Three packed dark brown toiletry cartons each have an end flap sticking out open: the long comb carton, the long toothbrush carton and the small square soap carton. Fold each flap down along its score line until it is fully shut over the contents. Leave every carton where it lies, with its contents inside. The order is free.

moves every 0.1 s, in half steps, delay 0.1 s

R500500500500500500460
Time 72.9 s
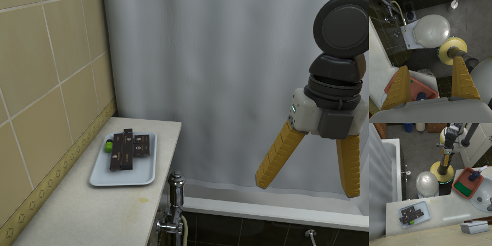C530 R549581334500600499599500486111e599438296

R494494504500498500460
R484486513502494501460
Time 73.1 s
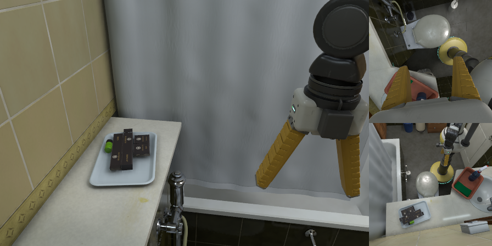C530 R549581334500600499599500486111e599438296

R467472526504488501500
R451458539506480502460
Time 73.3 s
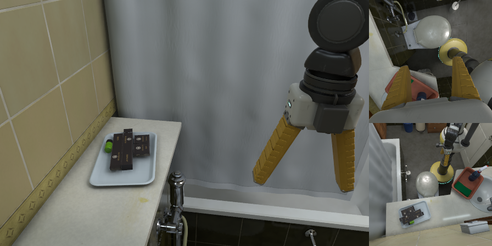C530 R547579336500600500599500490099e600438295

R439450547507472503462
R433446553510468506500
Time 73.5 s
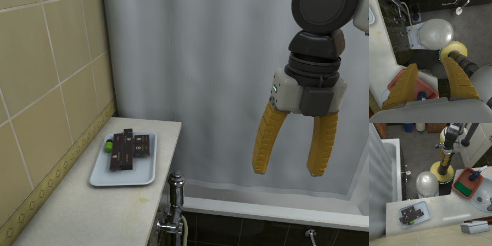C530 R541574340499600502600501498067e601437295

R430446555510466506500
R433450553510464506500
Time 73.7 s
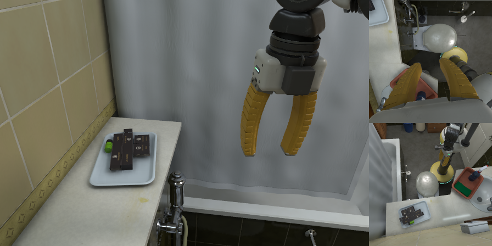C530 R534568346497600505599503510050e601437294

R433456552512462507500
R436458550512464507500
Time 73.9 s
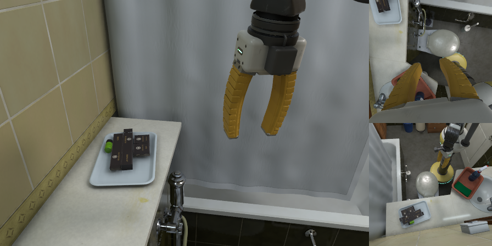C530 R527563352494600508597504524050e600437294

R438460549513464505500
R439464547513464505500
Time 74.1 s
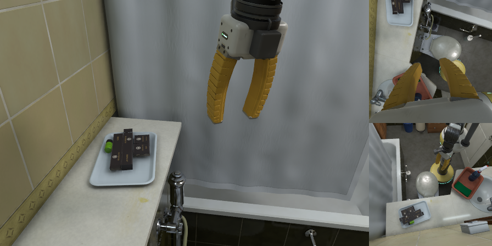C530 R520558357491599511593504537050e599438295

R439466547510464506500
R441468548510464506500
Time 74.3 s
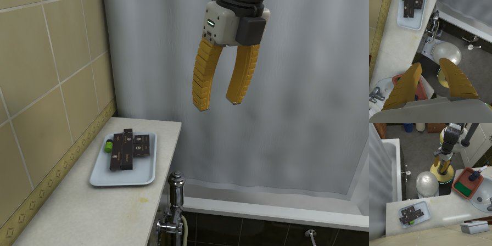C530 R513554362488598514587504549050e598438296

R441470548512464507500
R439472547512464507500
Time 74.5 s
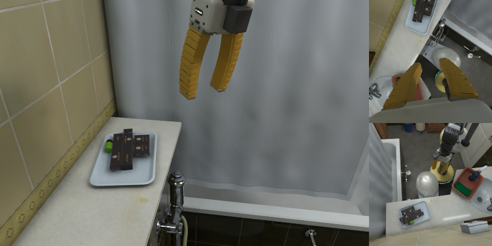C530 R507551367484598515580503561050e596440298

R440474546510464506500
R442476546510464506500
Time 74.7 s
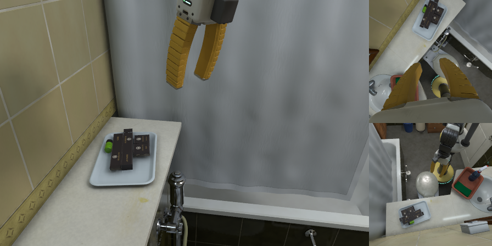C530 R500548372480597517571502571050e593441300

R438478549510464506500
R439480547510466506500
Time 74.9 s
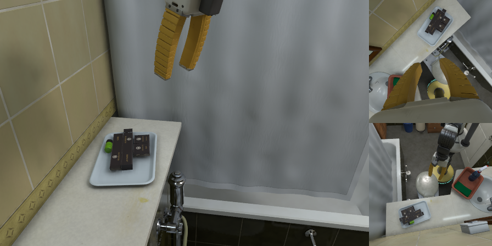C530 R494545377476596517560501580050e591443303

R437482549512466507500
R436482550512464507500
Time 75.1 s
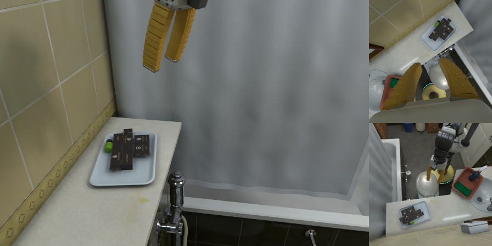C530 R487543383473595517549499587050e587445306

R433484552511464504500
R431488553511464504500
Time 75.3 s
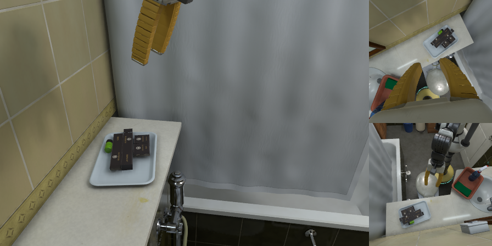C530 R480541388469593517537496593050e584448309

R428492554510464506500
R427496558510464506500
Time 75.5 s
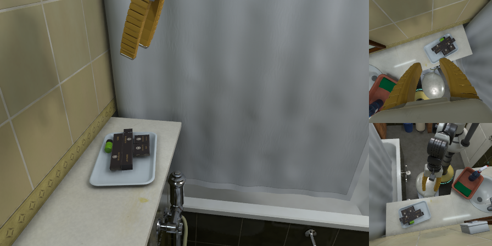C530 R473540394465592516524492597050e579452313

R423500563512466507500
R417506565512466509500
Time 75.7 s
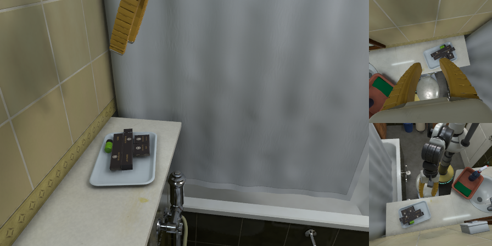C530 R465539400462591514511489599050e574458319

R418514563510468508500
R424520559509472505500
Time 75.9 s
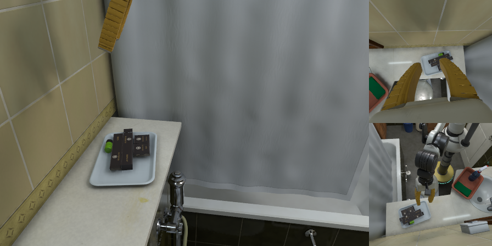C530 R456540407458590512499486599050e568467325

R442522544507480505500
R461520530505486504500
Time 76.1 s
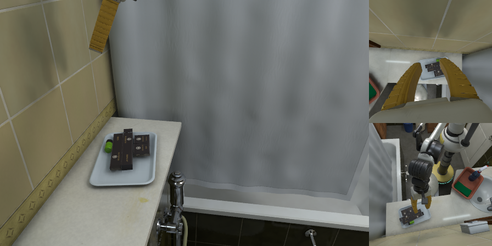C530 R448542413456589510489483598050e562480331

R481512516
R491504507
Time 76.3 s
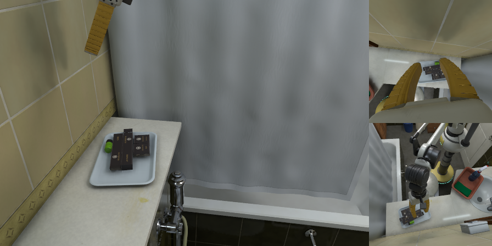C530 R445544415455589510485482597050e558492335

hold
hold
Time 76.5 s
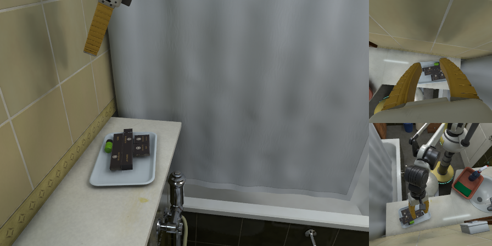C530 R445544416455589510485482597050e557496336

hold
R500502500
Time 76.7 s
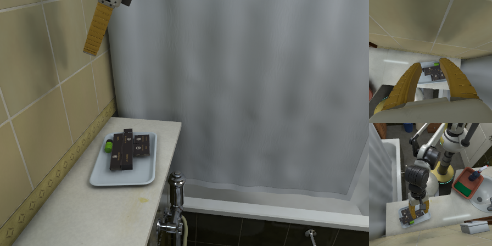C530 R445544416454588510486482597050e557495336

R500508500e503502499
R500518500e503514499
